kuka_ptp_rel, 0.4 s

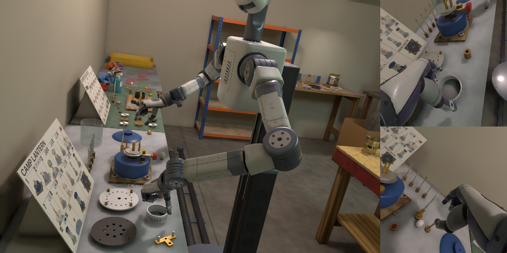R joints -2 62 -40 129 -16 -40 71, 444 -215 993, 41 12 -91, 88 23 42, 27, tips 15 18 124, 15 76 125, 6 44 74, -10 40 66, -22 39 60. L joints -2 65 -31 99 96 -40 -46, 379 319 876, -15 -14 -98, -67 74 0, 65, tips 15 7 124, 15 -101 125, 6 -44 74, -10 -40 66, -22 -39 60. Torso joints 862. Base. Camera 513 1325 1538, -19 -92 -33, -98 14 15

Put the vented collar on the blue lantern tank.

R: PTP_REL {A1 -0.02, A2 0.04, A3 0.01, A4 0.02, A5 -0.02, A6 0.02, A7 0.05}
R: GRIP(26.9)
L: PTP_REL {A1 -0.05, A2 -0.48, A3 -0.13, A4 -0.52, A5 -0.10, A6 0.08, A7 -0.46}
L: GRIP(64.9)
